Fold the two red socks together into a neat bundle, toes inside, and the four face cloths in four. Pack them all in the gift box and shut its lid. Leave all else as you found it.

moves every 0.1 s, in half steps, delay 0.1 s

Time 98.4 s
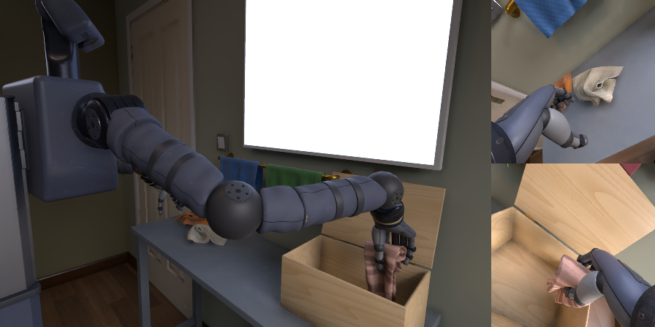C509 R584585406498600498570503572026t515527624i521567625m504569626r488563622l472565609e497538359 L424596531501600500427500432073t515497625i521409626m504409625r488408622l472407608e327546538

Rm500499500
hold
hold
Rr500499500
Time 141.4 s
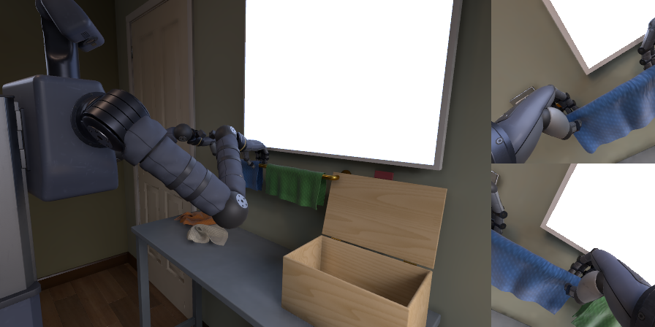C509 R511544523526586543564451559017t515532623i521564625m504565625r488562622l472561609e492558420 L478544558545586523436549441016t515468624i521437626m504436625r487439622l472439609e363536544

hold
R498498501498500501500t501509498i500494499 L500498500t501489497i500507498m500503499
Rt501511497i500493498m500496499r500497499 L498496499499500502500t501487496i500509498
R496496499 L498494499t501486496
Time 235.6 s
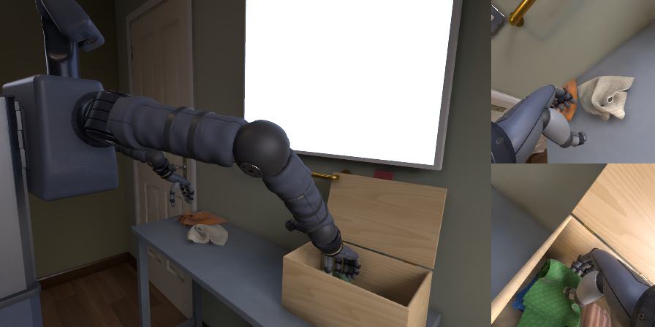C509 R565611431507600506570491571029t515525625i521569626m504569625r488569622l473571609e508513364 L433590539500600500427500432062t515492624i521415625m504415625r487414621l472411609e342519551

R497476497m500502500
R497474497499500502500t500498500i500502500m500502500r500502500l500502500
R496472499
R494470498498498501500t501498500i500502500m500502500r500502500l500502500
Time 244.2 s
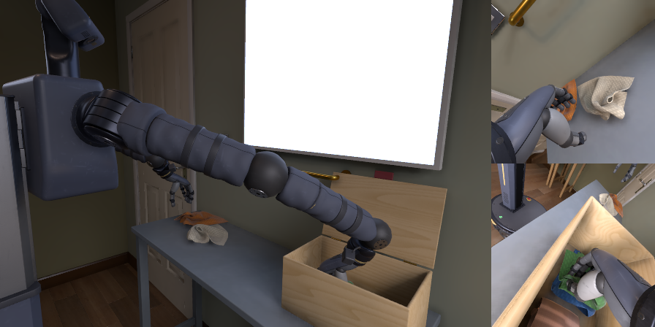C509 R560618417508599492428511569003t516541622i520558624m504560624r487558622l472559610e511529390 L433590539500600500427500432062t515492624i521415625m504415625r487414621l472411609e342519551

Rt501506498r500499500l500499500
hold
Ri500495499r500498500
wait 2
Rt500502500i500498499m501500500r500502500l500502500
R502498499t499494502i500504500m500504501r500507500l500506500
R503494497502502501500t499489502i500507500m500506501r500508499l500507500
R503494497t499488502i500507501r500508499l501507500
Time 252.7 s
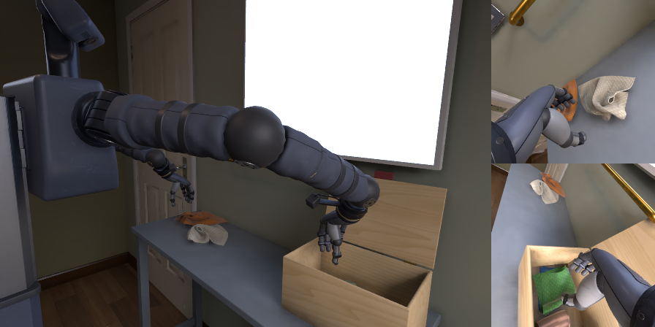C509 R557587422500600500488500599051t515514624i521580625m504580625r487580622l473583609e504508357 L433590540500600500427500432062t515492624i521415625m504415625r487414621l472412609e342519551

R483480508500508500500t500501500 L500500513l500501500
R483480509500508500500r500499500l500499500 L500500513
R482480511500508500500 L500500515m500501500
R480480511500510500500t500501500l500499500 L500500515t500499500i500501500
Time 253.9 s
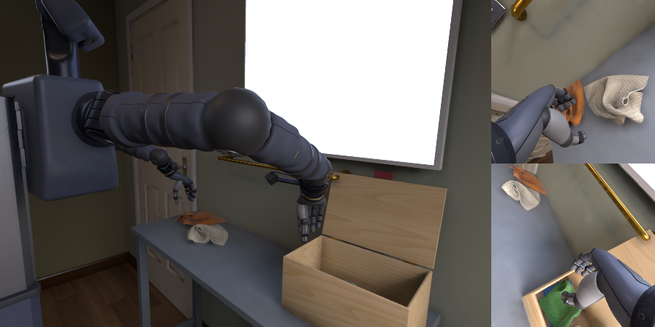C509 R541578433501600499517500599047t515516624i521578625m504578625r487578622l473580609e498503347 L434590550499600499425499434057t515489624i521417625m504417625r487416621l472415609e340517551

R447504547502526501500 L501502519t500495500i500503500m500502500r500501500e498492501
R443504552502528501500 L501502517t500499500i500501500m501500500r500501500l500501500
R440506555499530502500 L501502517500502500500t500495500i500503500m500502500
R441506558500532500500l500499500 L501502517t500501500i499500500m500501500r500501500
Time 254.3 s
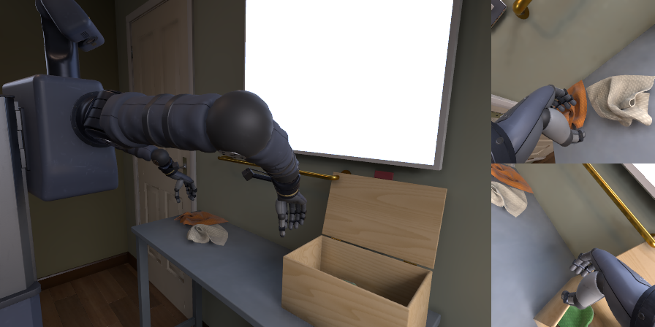C509 R529579444500600500537500593045t515517624i521577626m504577625r487578622l473580609e499503349 L434590554500600500424500435053t515486624i521419625m504418625r488418621l472416609e339516551

R441506560500532500500 L501502517
R440506562500532500500e534526556 L501502517500502500500t500502500m500501500r500501500l500501500
R442508562500534500500e537528567 L502502515
R444508563501534498500 L501502517t500499500i501501500r500501500
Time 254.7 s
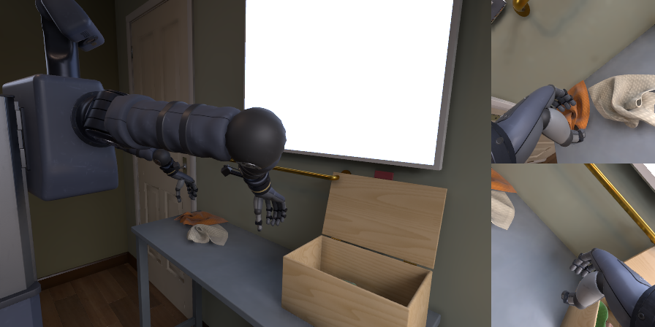C509 R515581457500600499558500582045t515517624i521577626m504577625r487578622l473579609e505509358 L434591558500600500423500436052t515487624i520420625m504419626r488419621l472417609e339516551

R445510561500534500500 L504502516502502501500
R444512563502534501500 L504500516r500501500l500501500
R447516568500536500500 L502502515500502500500m500501500
R446520572500536500500e510550628 L502502515t500499500r500501500
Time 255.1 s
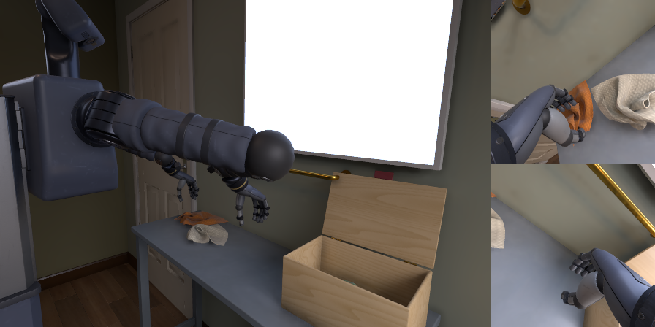C509 R503583471500600500577500564045t515517624i521577626m504577625r487578622l473579609e512518377 L435591561500600500423500437051t515486624i521420625m504420626r488419621l472418609e340516551

R447522574501536498500 L502502515500502500500
R451524575501536498500 L502504515500502500500
R451528573500536500500 L502504513i500501500m500501500
R454528570500536500500 L500502513500502500500r500501500l500501500
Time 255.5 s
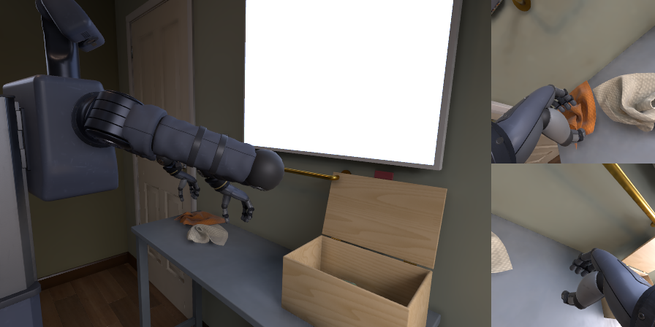C509 R492588488501600501592499540045t515517624i521577626m504577625r487578622l473579609e511530406 L436592565500600500422500438050t515485624i521420625m504421626r488420621l472418609e340516551

R457528567501534498500e454538605 L500502513
R460528563501532498500e451530594 L502504513500502500500
R467528557501528498500 L503504511t500499500i500501500
R471528548500526500500 L501504511500502500500m500501500r500501500l500501500
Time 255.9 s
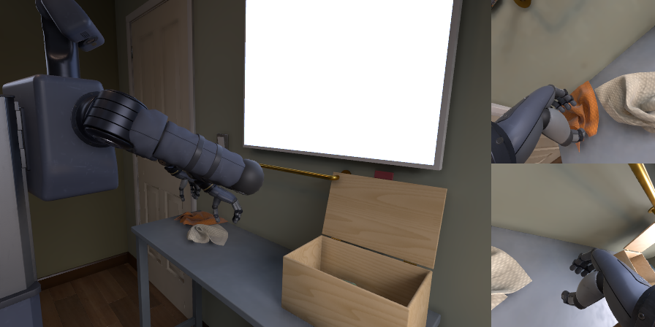C509 R482595503501600500599498515045t515517624i521577626m504577625r487578622l473579609e502539429 L436593568500600500421500439049t515485624i521421625m504421626r488421621l472419609e341515552

R475526541500524500500 L501504511
R479524536501520498500 L503502509500502500500
R482524532501518498500 L503502509
R485524529500516500500 L502504509500502500500
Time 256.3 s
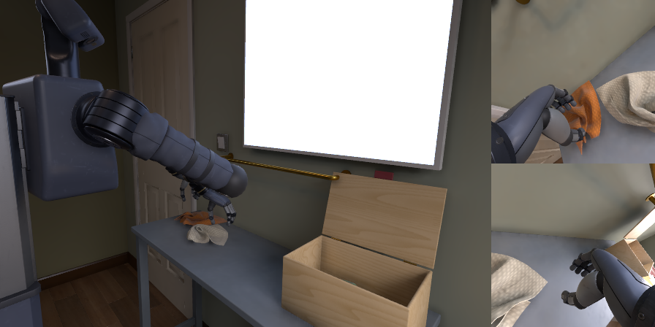C509 R477601512502600500600498497045t515517624i521577626m504577625r487578622l473579609e491544441 L436594570499600500420500440047t515485624i521422625m504422626r488422621l472420609e342516552

R488524528500516500500 L502504509
R488522526501514498500 L502504509r500501500
R487522523501514498500 L502502509501502498500t500499500i500501500
R487522521502512501500 L502502507
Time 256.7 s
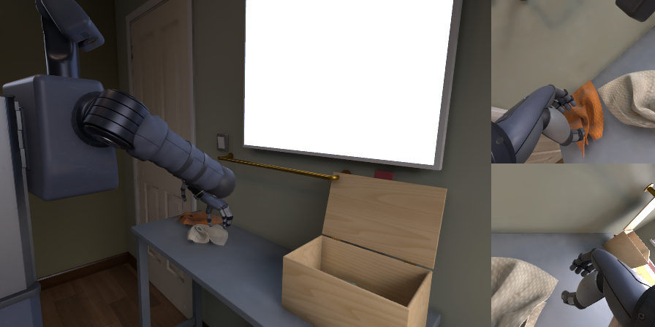C509 R475606518503600499599497485045t515517624i521577626m504577625r487578622l473579609e483547449 L437595572500600500419500441047t515484624i521422625m504422626r488422621l472420609e343516552

R491520518502510501500 L502504507500502500500
R494518515500510500500 L502504507t500499500m500501500l500501500
R496518513500510500500 L502502507
R497518512501508498500e480498517 L501502504
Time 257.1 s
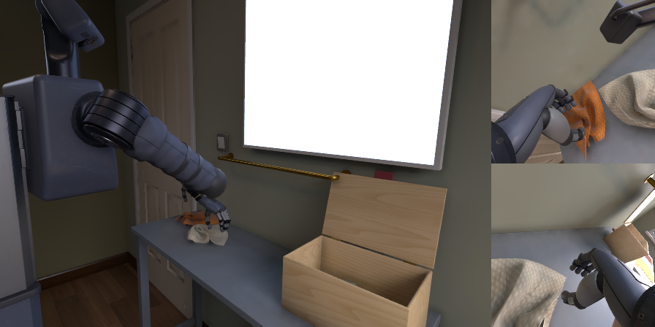C509 R473610522502600499597498477045t515517624i521577626m504577625r487578622l473579609e476548454 L437595574500600500418500442046t515484624i521423625m504423625r488422621l472420609e343516552

R495518509501506498500e485494516 L501502504500502500500
R498516508500506500500e485494514 L501502504
R500514506e488494511 L503500503
R501512504500504500500e491494510 L502502501
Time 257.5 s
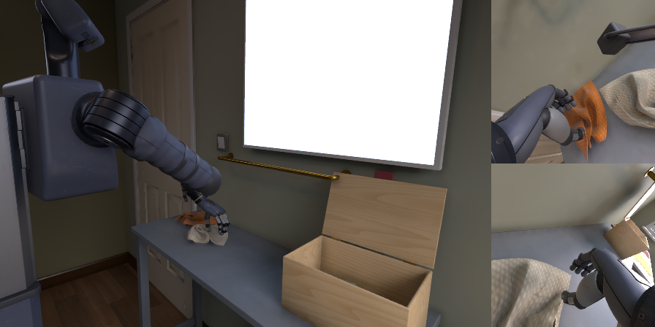C509 R472614524503600499596497472045t515517624i521577626m504577625r487578622l473579609e471548457 L438596575500600500418500443045t515483624i521423625m504423625r488422621l472421609e344516552

Re496496507
L500500500
hold
hold
R500504500
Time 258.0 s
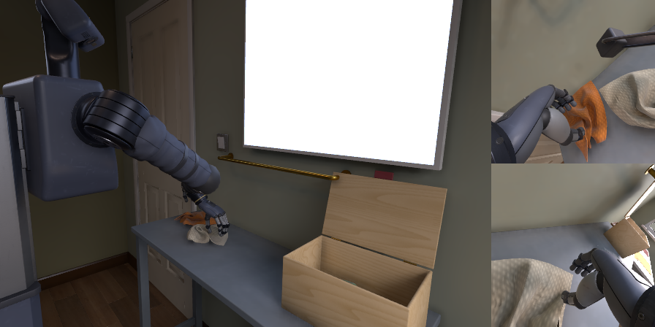C509 R472616524503600499596497471045t515517624i521577626m504577625r487578622l473579609e470547459 L438596575500600500418500443045t515483624i521423625m504423625r488422621l472421609e344516552

R500510500
R500514500
R500514500 L500500500
R499516502
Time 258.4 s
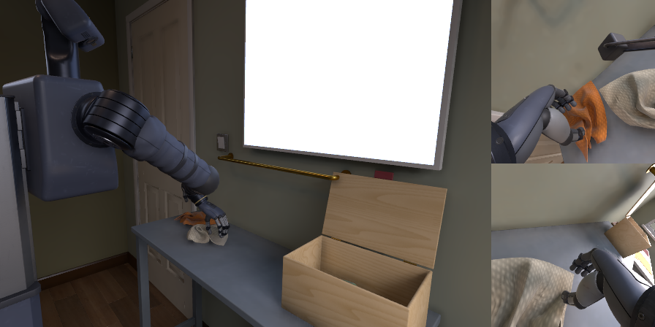C509 R472617524503600499595497470045t515517624i521577626m504577625r487578622l473579609e469547459 L438596575500600500418500443045t515483624i521423625m504423625r488422621l472421609e344516552

R498516501
R498516499
R500516500
R500514500
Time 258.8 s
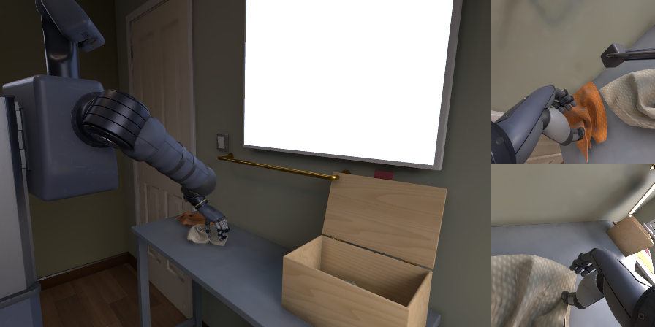C509 R472621525503600499596497471045t515517624i521577626m504577625r487578622l473579609e467549459 L438596575500600500418500443045t515483624i521423625m504423625r488422621l472421609e344516552

R500510500
hold
hold
R500500500
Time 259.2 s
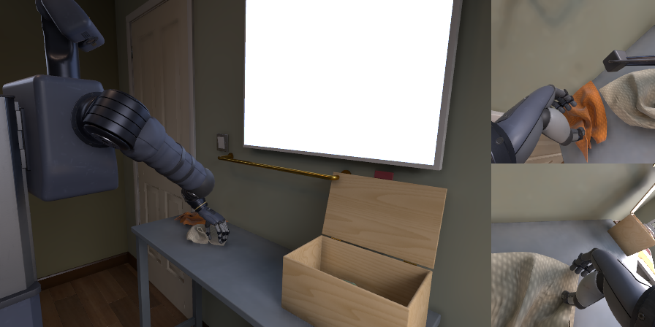C509 R472623525503600499596497471045t515517624i521577626m504577625r487578622l473579609e466549459 L438596575500600500418500443045t515483624i521423625m504423625r488422621l472421609e344516552

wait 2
R501502498
hold
R500502500
R500502500
hold
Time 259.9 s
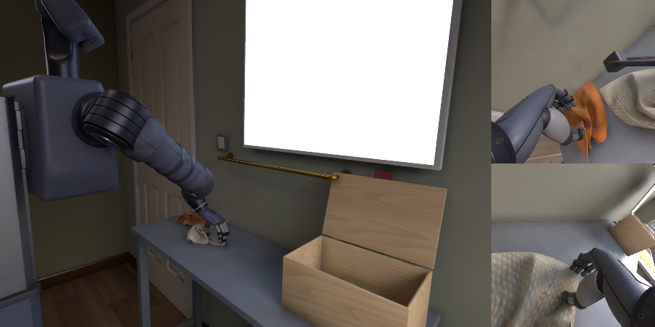C509 R472624525503600499596497471045t515517624i521577626m504577625r487578622l473579609e466550459 L438596575500600500418500443045t515483624i521423625m504423625r488422621l472421609e344516552

R500504500r500496500l500497500
Rt500506499i500497499m500498499r500494500l500494500
R501504498t500503500i500497500m500497500r500498500l500498500
R501504498500500500500t501507499i500496500m500498500r500497500l500497500
Rt500501500i501499500m500499500r500502500l500502500
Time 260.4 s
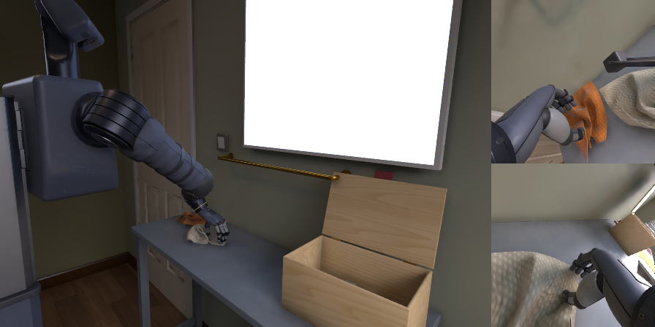C509 R472624525503600499596497471041t515519624i520575625m504576625r487573622l473575609e466550459 L438596575500600500418500443045t515483624i521423625m504423625r488422621l472421609e344516552

R502504499t501506500i500498500m500499500r500496500l500496500
R502504499t501510498i500495499m500497499
Rt501517497i500492499m500495499
Rt501518496i500491498m500494499r500497500l500497500
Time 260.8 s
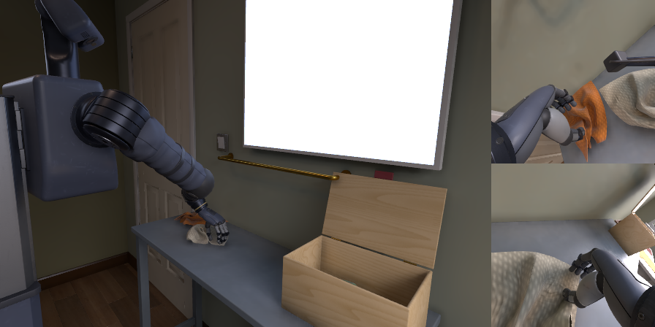C509 R472624525502600500596498471034t515523624i521572625m504574625r487571622l472572609e466550459 L438596575500600500418500443045t515483624i521423625m504423625r488422621l472421609e344516552

Rt501513497i500492499m500495500r500497500l500497500
Rt501508498i500494499m500495500r500495500l500496500
R498502499t499485504i500507502m500501502r500502500l500502500
Rt499486504i500506502m500500501r500501500l500501500
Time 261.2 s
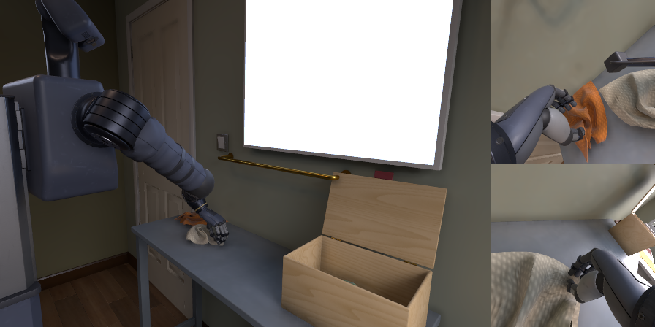C509 R472624525503600499596497471008t516541620i521562623m504567624r487567622l472569609e466550459 L438596575500600500418500443045t515483624i521423625m504423625r488422621l472421609e344516552

R500504500l500501500
Rt499497502i500498501m500497501r500497500l500497500
Rt500502500i500498500m500499500r500495500l500495500
R500504500t501511497i500494498m500497499r500495500l500495500
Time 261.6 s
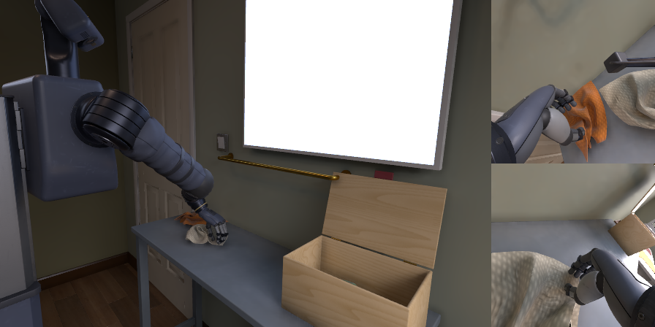C509 R472624525503600499596497471020t515531623i521566625m504566625r487567622l472569609e465550459 L438596575500600500418500443045t515483624i521423625m504423625r488422621l472421609e344516552

Rt501517495i500491497m500495498r500495500l500495500
hold
Ri500495499
Rt501507498i500495499m500497500r500498500l500498500
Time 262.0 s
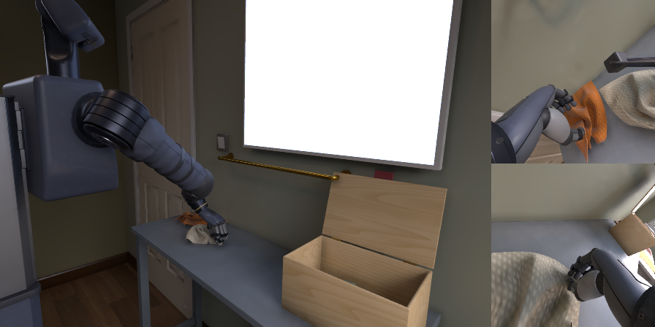C509 R472624525503600499596497471002t516543620i521560624m504562624r487561622l472563609e465550459 L438596575500600500418500443045t515483624i521423625m504423625r488422621l472421609e344516552

Ri500494499
Rt501507497i500493498r500498500l500498500
R500504500t501508497m500497499r500498500l500498500
hold
Ri499493498
Ri499492498r500499500
Rm500497500
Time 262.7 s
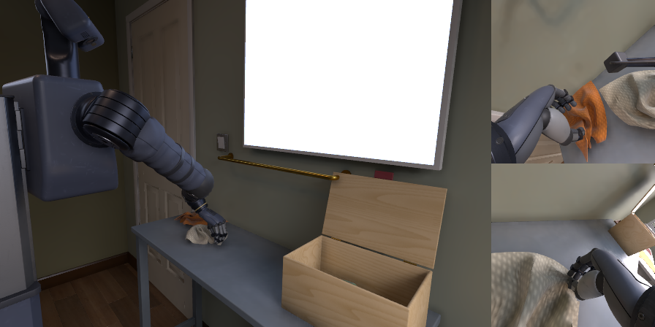C509 R472624525503600499596497471000t516544621i521560624m504559624r487557622l472559609e465550459 L438596575500600500418500443045t515483624i521423625m504423625r488422621l472421609e344516552

R498502499l500499500
Rt501509496r500499500
Ri500491497m501497499l501498500
R500504500r500499500
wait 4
R502504499499498502500
R507504498499494502500
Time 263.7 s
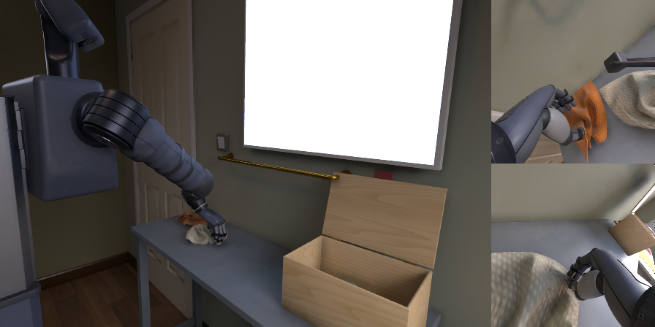C509 R472624525503600499596497471000t515544621i521559624m505558624r487556622l473557609e465550459 L438596575500600500418500443045t515483624i521423625m504423625r488422621l472421609e344516552

R512504495500488500500
R516504494500484500500
R521504494500482500500
R524504495500480500500
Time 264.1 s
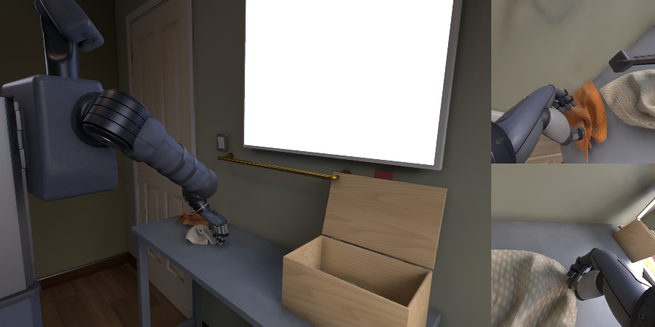C509 R474624524502600499598498480000t515544621i521559624m505558624r487556622l473557609e469550457 L438596575500600500418500443045t515483624i521423625m504423625r488422621l472421609e344516551

R524504495500478500500
R527504493500478500500
R527504493500476500500
R526504495500476500500
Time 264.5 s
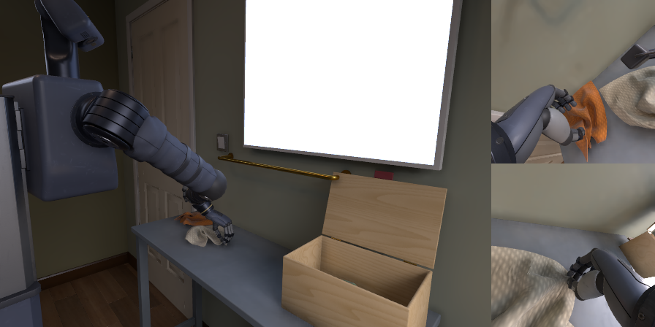C509 R479624523503600500600497497000t515544621i521559624m505558624r487556622l473557609e476550452 L438596575500600500418500443045t515483624i521423625m504423625r488422621l472421609e344516551

R526504497500474500500
R527504500499474502500
R527504500499474502500
R527504500500474500500
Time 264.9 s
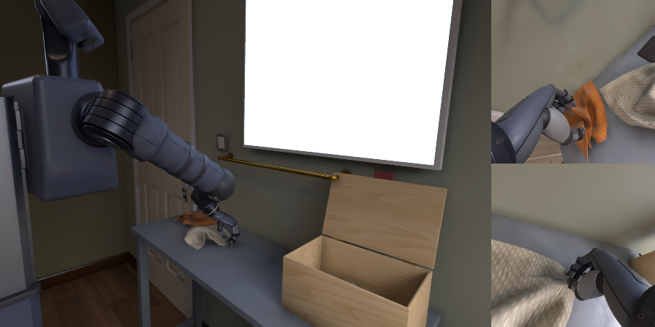C509 R484624523502600500599498516000t515544621i521559624m505558624r487556622l473557609e483548447 L438596575500600500418500443045t515483624i521423625m504423625r488422621l472421609e344516552

R527504500500474500500
R527504502500474500500
R526504504500476500500
R524504503500478500500
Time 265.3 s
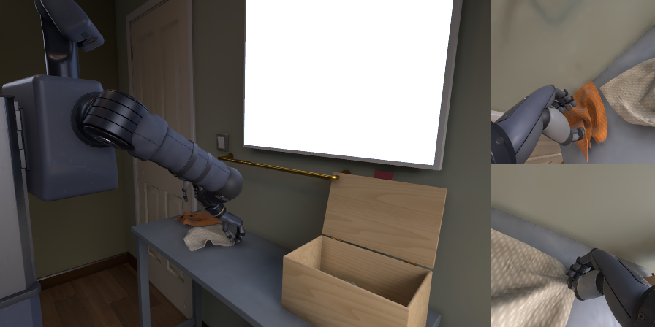C509 R489624523502600501594498535000t516544621i521559624m505558624r487556622l473557609e488547443 L438596575500600500418500443045t515483624i521423625m504423625r488422621l472421609e344516552

R522504502500480500500
R520504504500482500500
R517504505500482500500
R516504503500484500500
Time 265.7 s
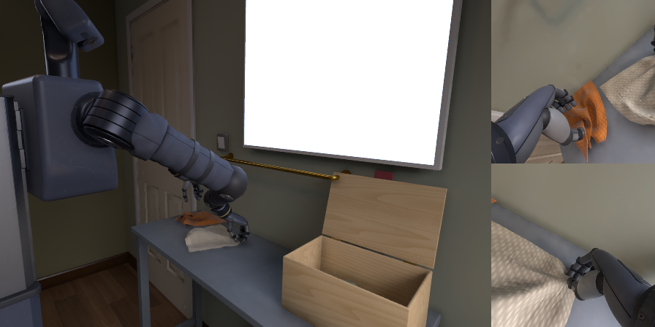C509 R493624524502600501587497549000t516544621i521559624m505558624r487556622l473557609e491545440 L438596575500600500418500443045t515483624i521423625m504423625r488422621l472421609e344516552

R514504502500490500500
hold
hold
hold
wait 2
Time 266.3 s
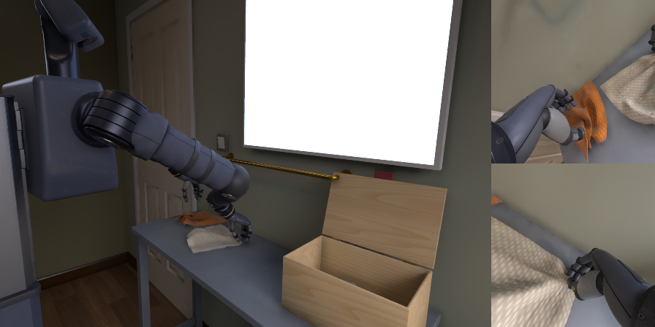C509 R495624525502600502584497554000t516544621i521559624m505558624r487556622l473557609e493544439 L438596575500600500418500443045t515483624i521423625m504423625r488422621l472421609e344516552

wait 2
R502502499501498502500 L506504500
R502498499503494503500 L511506497t500501500i500499500m500499500r500499500l500499500e516500501
R502494499503492503500 L516508494e515498500
R503488497503490503500 L518506495t500502500i500498500m500498500r500498500l500498500
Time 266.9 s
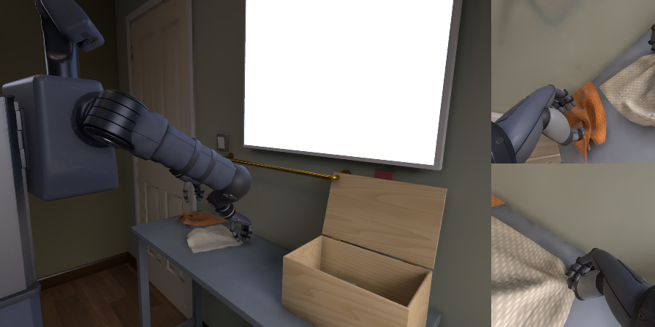C509 R495624525501600503583498556000t516544621i521559624m505558624r487556622l473557609e494544438 L439597575500600500418500443046t515484624i521422625m504423625r488422621l472420609e345517552

R501486498505488504500 L519510493502498501500i500499500
R500488500505488504500 L519510491t500502500i500498500m500498500r500498500l501498500
R500488500505488504500 L519512491501498498500
R501488498505488504500 L523512492t500502500i500498500m500498500r500498500l500498500
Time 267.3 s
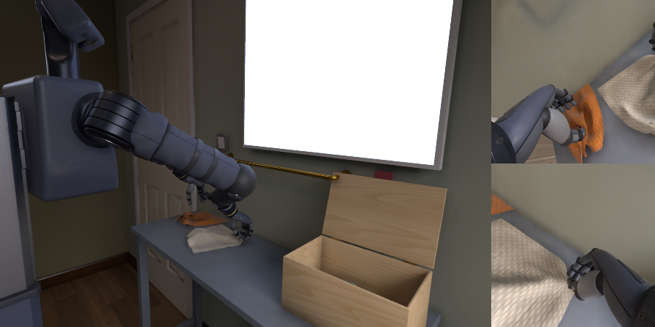C509 R495621525498600506577498563000t516544621i521559624m505558624r487556622l473557609e497542434 L444599573500600501419500442050t515485624i521421625m504421626r488420621l472418609e350518551

R500490500505488506500 L523514492501498498500
R502492501505488506500 L526514491t500502500
R502492501505490506500 L526516491
R500494500503490505500 L524516488
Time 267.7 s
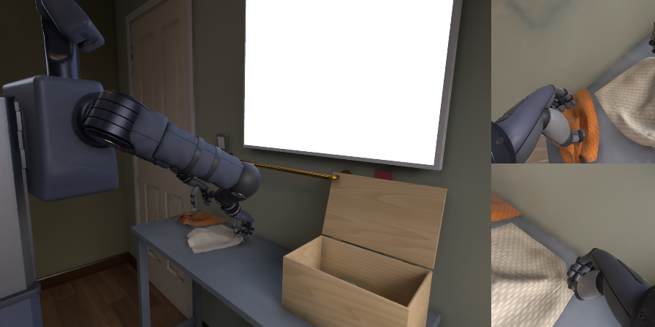C509 R495619525493599510571498571000t516544621i521559624m505558624r487556622l473557609e500541430 L450603571501600501419501441053t515487624i521419625m504419626r488419621l472417609e356522550

R499496502503492503500e507488496 L524516488502498499500
R498496501503494503500 L526516491
R498498499501496502500 L524518490
R500500500500498500500 L524518490501498498500
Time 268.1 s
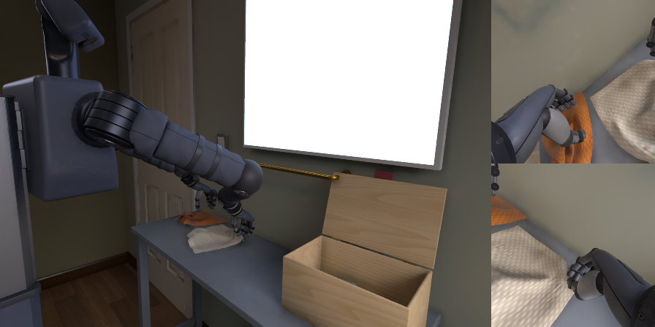C509 R495618525490599511567498574000t516544621i521559624m505558624r487556622l473557609e502539429 L455607569501600502420502440054t515488624i521419625m504419626r488419621l472417609e362525548

L524516490
L521518492
L521518492
L520516489501498498500e524508490
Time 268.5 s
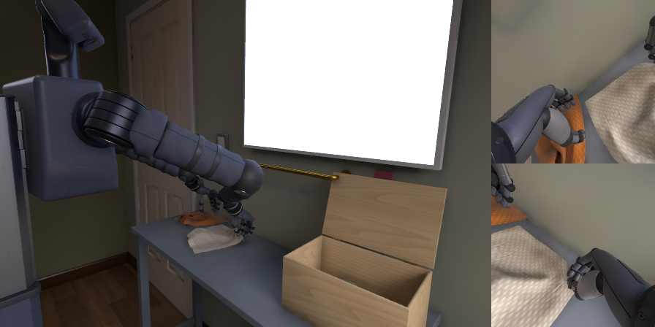C509 R495619525491599511567498574000t516544621i521559624m505558624r487556622l473557609e501539429 L460610567502600502420503440054t515488624i521419625m504419626r488419621l472417609e365528546

L517516491
L517516492502500499500
L517514492
L514512494
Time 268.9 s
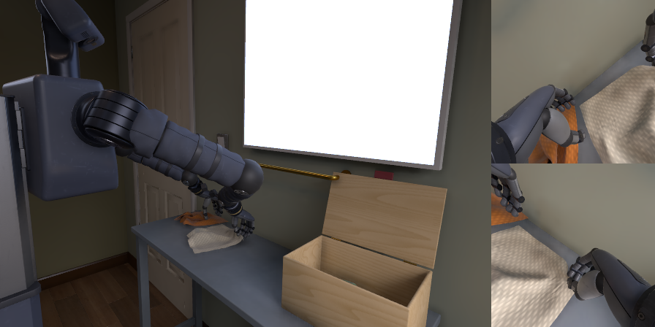C509 R495619525491599511567498574000t516544621i521559624m505558624r487556622l473557609e501539429 L464614565503600503421504439054t515488624i521419625m504419626r488419621l472417609e370530544

L512510495
L510508495
L506506495
L500502500
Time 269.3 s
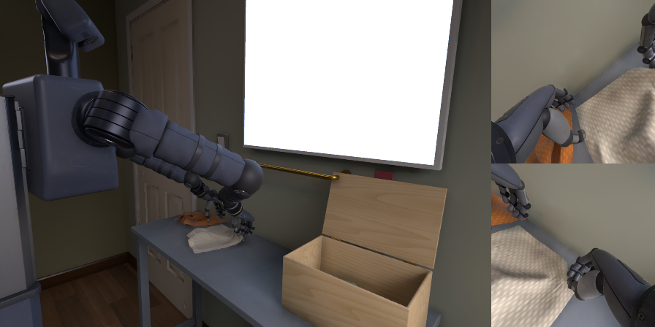C509 R495619525491599511567498574000t516544621i521559624m505558624r487556622l473557609e501539429 L467616564503600503421504439054t515488624i521419625m504419626r488419621l472417609e373532542

hold
hold
L500504500
L502508499
L503512497
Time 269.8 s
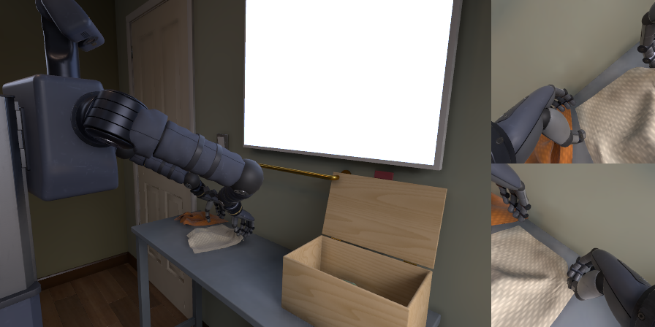C509 R495619525491599511567498574000t516544621i521559624m505558624r487556622l473557609e501539429 L466616564503600503421504439054t515488624i521419625m504419626r488419621l472417609e374533542

L503514497
L502516499501498498500
L502516499
L503516497
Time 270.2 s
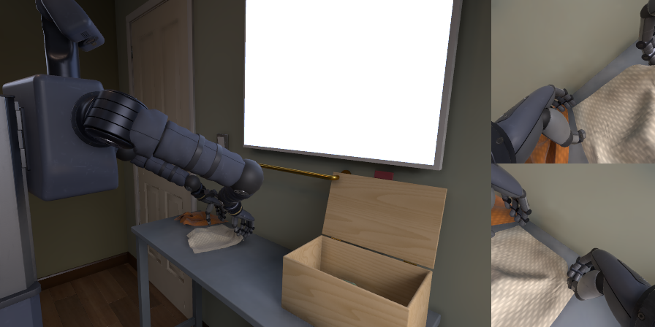C509 R495619525491599511567498574000t516544621i521559624m505558624r487556622l473557609e501539429 L467620564504600503421505439054t515488624i521419625m504419626r488419621l472417609e375536540

L502514499
L502512499
L502510499
hold
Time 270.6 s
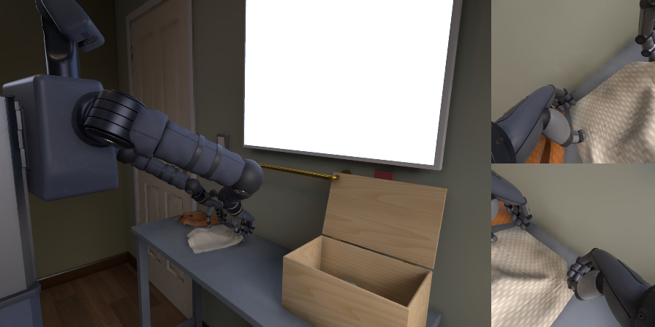C509 R495619525491599511567498574000t516544621i521559624m505558624r487556622l473557609e501539429 L468623563504600503421505439054t515488624i521419625m504419626r488419621l472417609e376537539

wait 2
L498500499
L498502499
L500504500
hold
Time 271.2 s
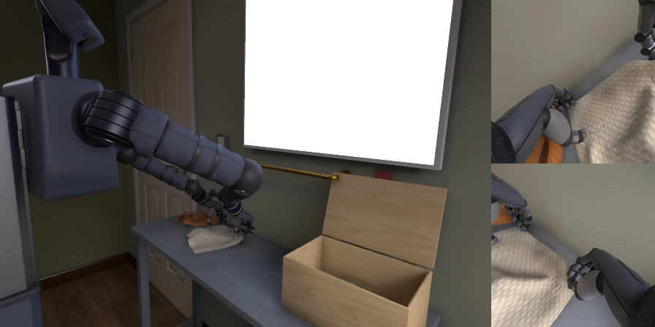C509 R495619525491599511567498574000t516544621i521559624m505558624r487556622l473557609e501539429 L468624563504600503421505439054t515488624i521419625m504419626r488419621l472417609e376538539

L500504500
hold
Lt500499500r500503500l500503500
R500500500 L500506500t501491500i500504500m500502500r500506500l500506500
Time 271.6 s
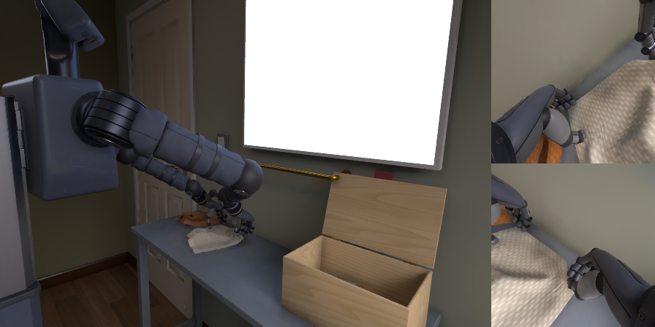C509 R495618525491599511567498574000t516544621i521559624m505558624r487556622l473557609e501539429 L468624563504600503421505439054t515488624i521419625m504419626r488419621l472417609e377538538

Lt501484498i499508499m500505499
Lt502478497i499511499m500506499r500504500
Lt502481497i500510499m500507499r500504500l500504500
Lt501491498m500506499r500506500l500506500
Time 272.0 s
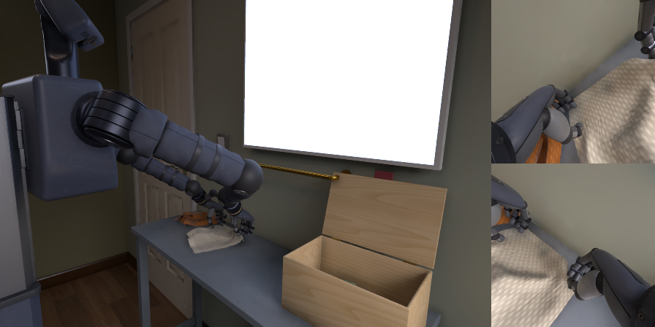C509 R495618525491599511567498574000t516544621i521559624m505558624r487556622l473557609e501539429 L468624563504600503421505439030t516471622i520428624m504424625r488425621l472422609e377538538

L500502500t500499500m500505500r500507500l500507500
L500504500t499504501m500504500r500507500l500507500
Lt499505502i500500501m500502501
Lt499506502r500503500
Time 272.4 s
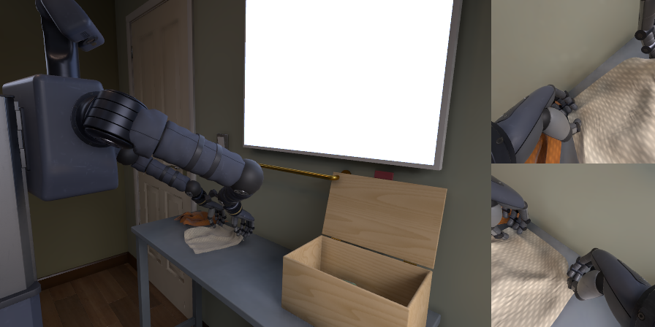C509 R495618525491599511567498574000t516544621i521559624m505558624r487556622l473557609e501539429 L468625563504600503421505439020t516467622i521433624m504430624r488433621l472431609e377538538

L498506499r500502500l501502500
Lm500502500r500502500l501502500
Ll500502500
Lt499507502i500498500m500499500r500499500l500499500
Lt499510502i500496500m500496500r500493500l500493501
Lt499512502i500494500m500495500r500490500l500490500
